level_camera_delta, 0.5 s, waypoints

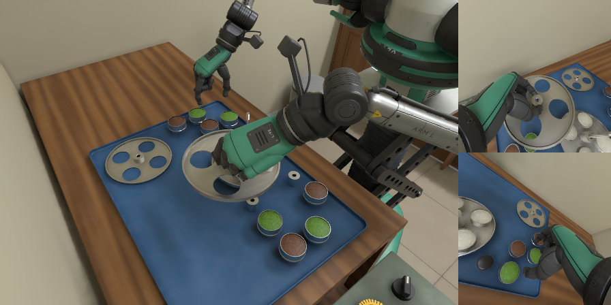R -50 475 719, 2 100 -2, -89 1 -46, 43, tips 15 7 124, 15 86 125, 6 44 74, -10 40 66, -22 39 59. L 2 377 381, -22 86 45, 89 -1 45, 11, tips 15 -29 124, 16 -65 125, 7 -45 63, -10 -43 56, -22 -42 51. Camera 1410, -1 69 72, 100 1 0

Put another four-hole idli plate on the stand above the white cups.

R493500514504501502501t500500501i500500500m500500500r500500500l501500499 L525478609499500499489t501483495i502516495m500500500r500500500l500500499
